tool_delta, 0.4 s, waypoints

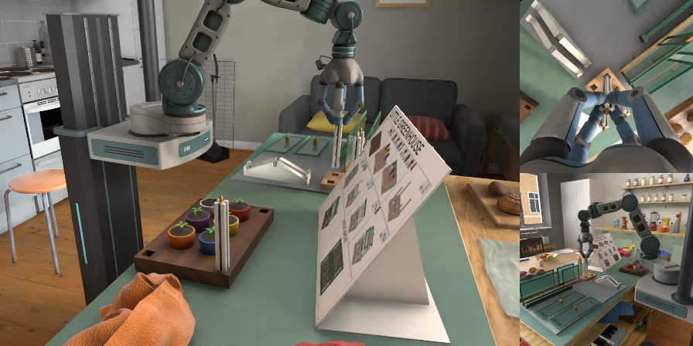R 216 247 1099, 1 100 0, 97 -1 -26, 12, tips 0 -14 158, 15 0 157, 0 16 157, -16 0 157. Base. Camera 1234, 0 35 94, 100 -1 0

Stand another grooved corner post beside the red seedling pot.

R435473471500500501488t500522487i472500480m499468479r531500479 B500500500
